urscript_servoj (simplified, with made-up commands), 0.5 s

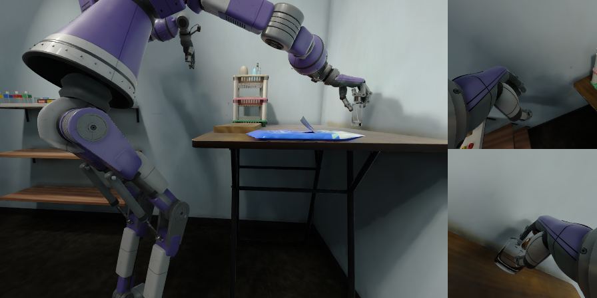R joints 72 55 -48 62 9 -66 85, 580 -614 847, 13 -32 -94, 36 -87 35, 26, tips 15 24 124, 24 65 125, 6 64 125, -10 42 56. L joints 126 51 -79 113 64 -107 88, 525 228 1101, 0 0 -100, -82 -57 0, 43, tips 15 -18 124, 24 -75 125, 6 -76 125, -10 -40 66. Torso joints 416. Base. Camera -369 -665 806, 80 58 -16, 59 -81 0
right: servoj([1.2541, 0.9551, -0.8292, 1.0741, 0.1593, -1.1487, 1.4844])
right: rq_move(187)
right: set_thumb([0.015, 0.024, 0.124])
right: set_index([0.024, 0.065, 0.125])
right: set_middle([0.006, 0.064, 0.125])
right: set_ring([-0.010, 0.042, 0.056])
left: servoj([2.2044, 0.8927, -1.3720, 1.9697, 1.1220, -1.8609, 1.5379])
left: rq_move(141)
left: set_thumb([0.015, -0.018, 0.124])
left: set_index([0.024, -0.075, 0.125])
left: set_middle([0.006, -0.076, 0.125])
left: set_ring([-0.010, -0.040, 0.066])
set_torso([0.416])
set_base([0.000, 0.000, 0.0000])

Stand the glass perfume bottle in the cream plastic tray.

right: servoj([1.2218, 1.1540, -0.8200, 1.5945, 0.3014, -1.2398, 1.3762])
right: rq_move(226)
right: set_thumb([0.016, 0.044, 0.118])
right: set_index([0.023, 0.058, 0.123])
right: set_middle([0.006, 0.054, 0.121])
right: set_ring([-0.010, 0.043, 0.056])
left: servoj([2.2058, 0.8932, -1.3711, 1.9702, 1.1227, -1.8619, 1.5376])
left: rq_move(140)
left: set_thumb([0.015, -0.017, 0.124])
